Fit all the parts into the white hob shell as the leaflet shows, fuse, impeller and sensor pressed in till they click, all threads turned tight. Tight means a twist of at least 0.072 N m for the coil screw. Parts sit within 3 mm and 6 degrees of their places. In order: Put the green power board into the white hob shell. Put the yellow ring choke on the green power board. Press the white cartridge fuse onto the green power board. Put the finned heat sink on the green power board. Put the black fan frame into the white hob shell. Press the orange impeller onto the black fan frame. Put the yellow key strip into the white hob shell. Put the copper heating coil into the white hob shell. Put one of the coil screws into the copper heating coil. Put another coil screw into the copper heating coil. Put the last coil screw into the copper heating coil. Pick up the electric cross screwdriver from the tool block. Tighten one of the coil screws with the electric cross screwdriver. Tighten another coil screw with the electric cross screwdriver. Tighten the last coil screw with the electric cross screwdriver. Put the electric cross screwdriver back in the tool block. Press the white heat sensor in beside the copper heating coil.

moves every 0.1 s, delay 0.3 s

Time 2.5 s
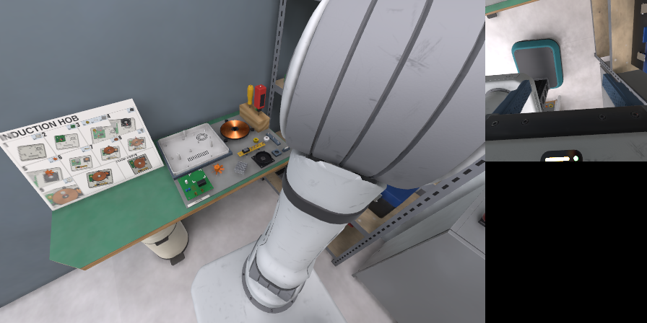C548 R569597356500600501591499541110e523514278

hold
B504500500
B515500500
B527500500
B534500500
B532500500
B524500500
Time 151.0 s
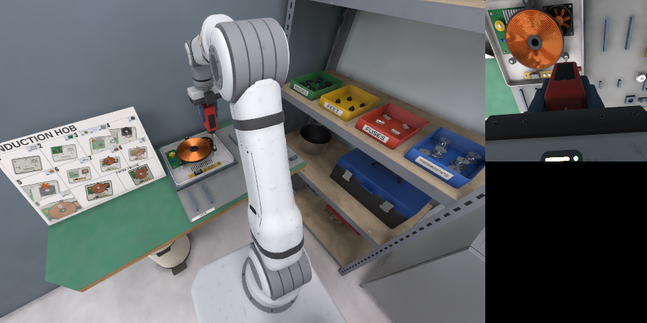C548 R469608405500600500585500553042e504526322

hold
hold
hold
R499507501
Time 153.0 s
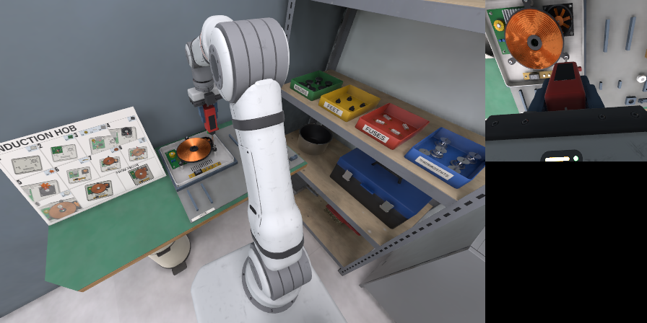C548 R470609405500600500585500553042e504526322

R500507500
R500507500
R499507500500501500500
hold
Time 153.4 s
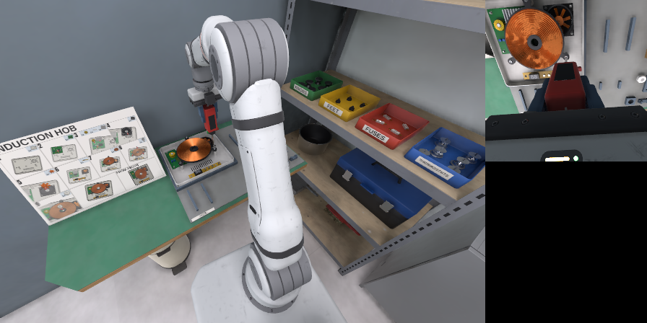C548 R469609405500600500584500554042e504526322

hold
hold
hold
hold
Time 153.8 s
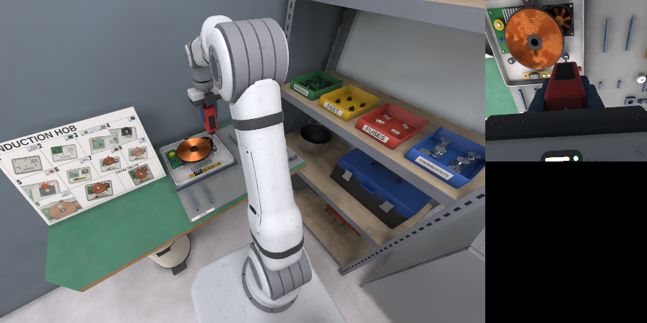C548 R469609405500600500584500554042e504526322

hold
hold
hold
R500504501
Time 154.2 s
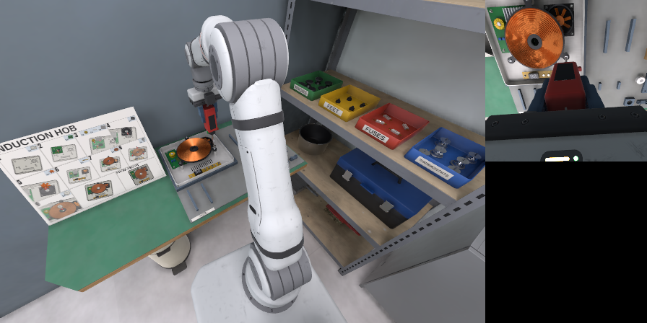C548 R469609405500600500583500555042e504526322

R500501501
R500500500500496501500
R500499500500492501500
R500498500500493500500
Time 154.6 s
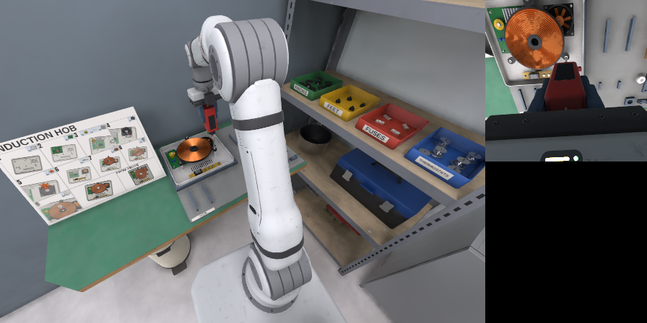C548 R469609405500600500584500554042e504526322

R500496500500497500500
R500493500
R500492500
hold
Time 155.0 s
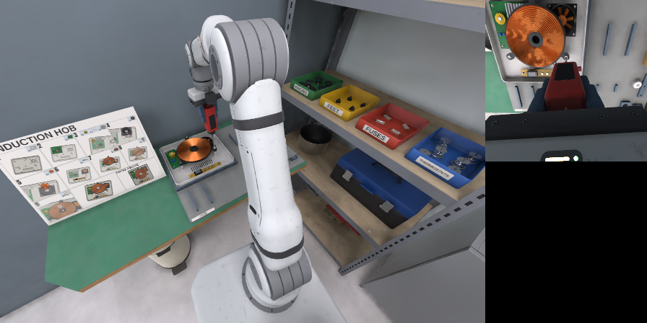C548 R470609405500600500579500561042e504526322

hold
hold
R505489503
R511479507
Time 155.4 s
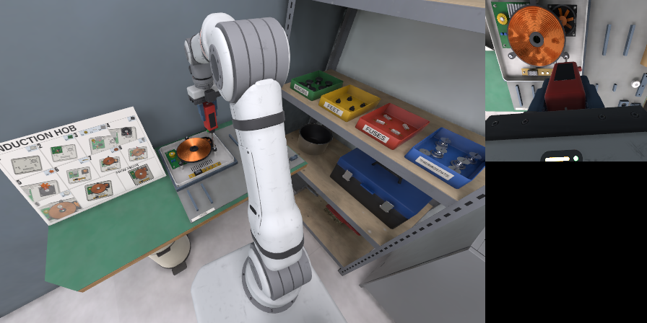C548 R469607405500600500579500561042e505526322

R522475515
R532479523500501500500
R540487529500502500500
R544494531500503500500
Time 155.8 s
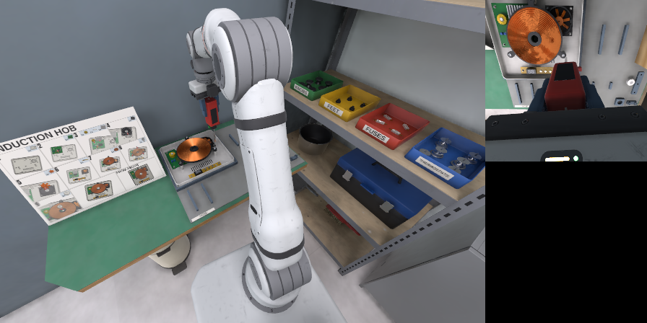C548 R472602407500600500579500561042e505526322

R545499531
R545500532500502500500
R544500532500503500500
R544499532
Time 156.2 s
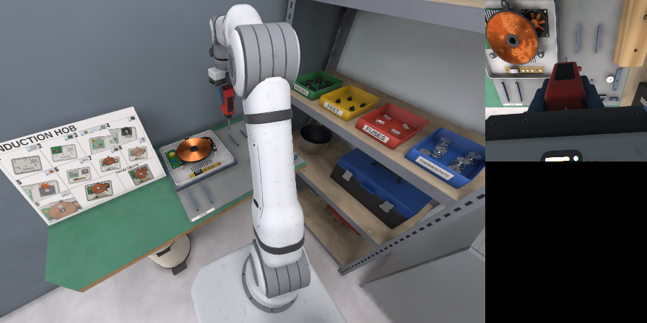C548 R489597419500600500581501559042e510528328

R545499532501502500500
R545499532501502500500
R543499531500503500500
R539499528
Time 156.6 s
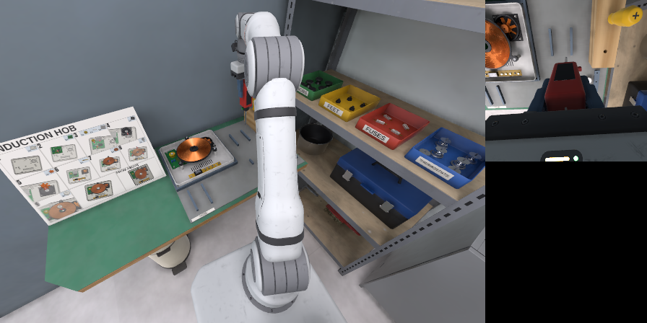C548 R508597433499600500583501556042e516535339

R531500522500502499500
R522499515
R511499507
R504499502501500500500
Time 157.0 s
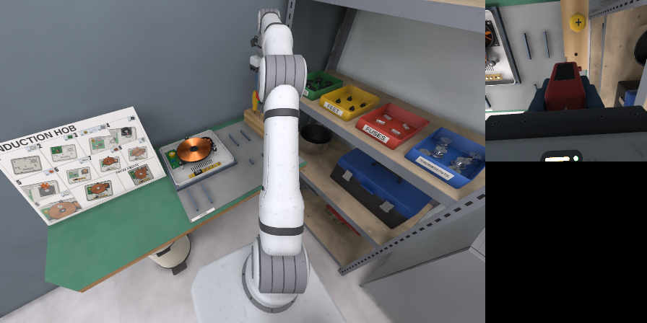C548 R526597445499600499584501554042e524546351

hold
hold
hold
hold
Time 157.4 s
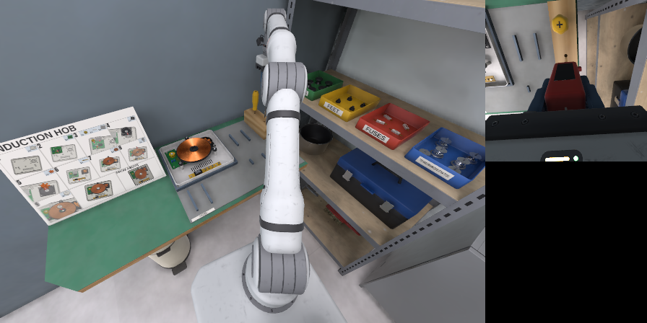C548 R530598448500600500585500553042e526551356

R499498500
hold
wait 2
R500506499
R500514498
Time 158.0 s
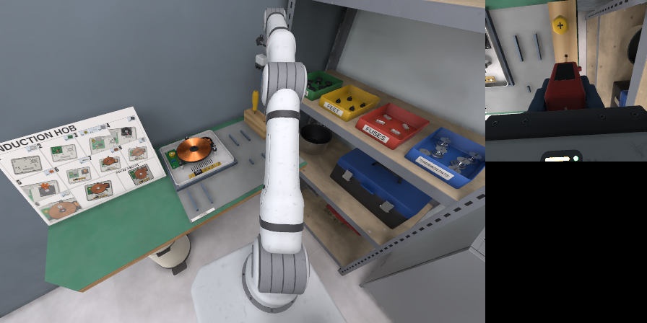C548 R530597448500600500585500553042e526551356

R500516498
R500514499
R500515499
R500519499
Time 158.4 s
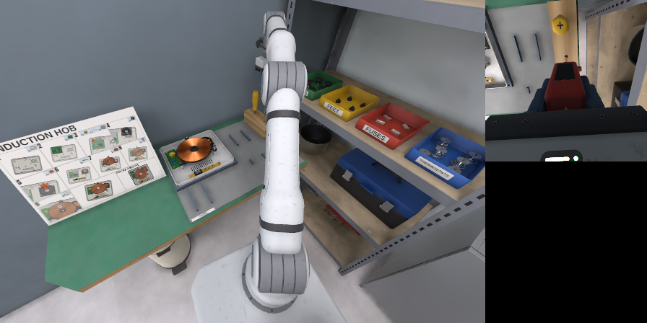C548 R530601448500600500585500553042e526551355

R500523499
R500526499
R499522500
R500513499
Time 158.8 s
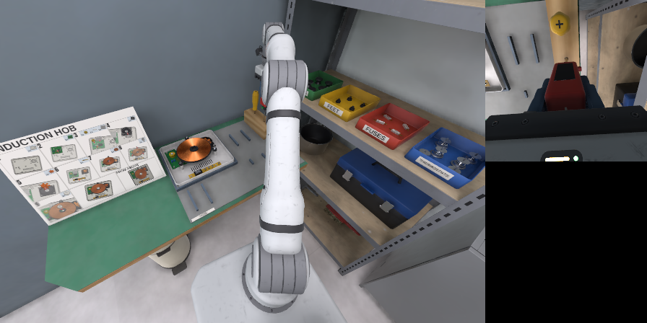C548 R530608448500600500585500553042e526550355

R500507500
R500506500
hold
hold
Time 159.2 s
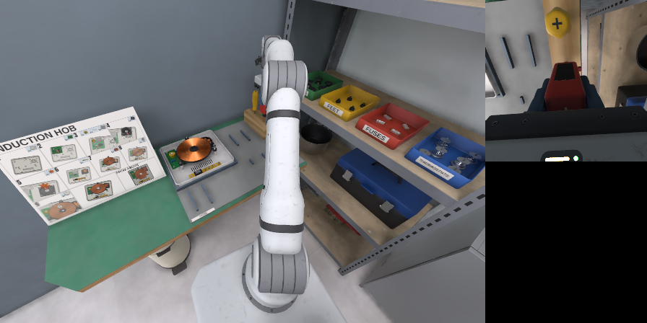C548 R530617448500600500585500553042e526550355

R500501500500500500514
hold
hold
hold
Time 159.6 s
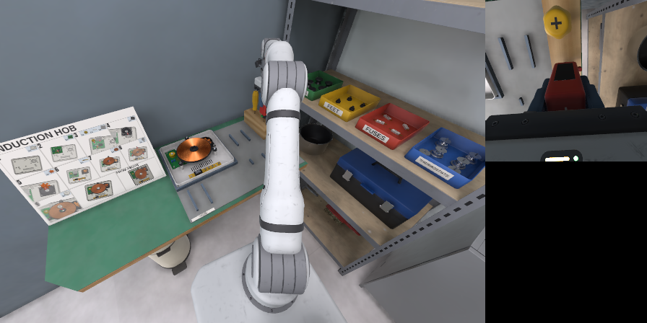C548 R530619448500600500585500553042e526550355

R500500499
hold
hold
hold
R500489500
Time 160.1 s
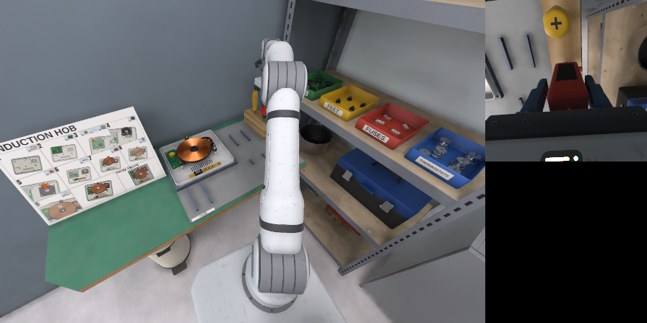C548 R530619448500600500585500553056e526550355

R500476500
R500463500
R501458497
R505463485
R509474470
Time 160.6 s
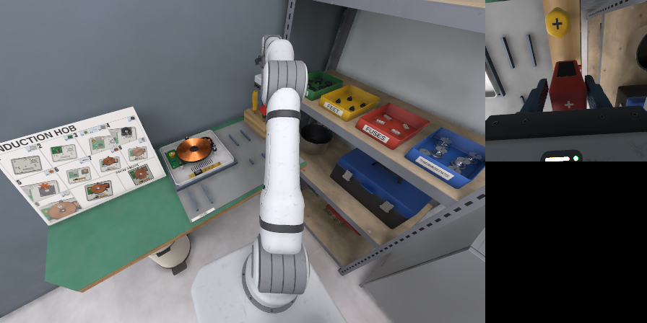C548 R530615448500600500585500553056e526550355

R512494459
R511514458500500501486
R509533467
R507544476499500500500
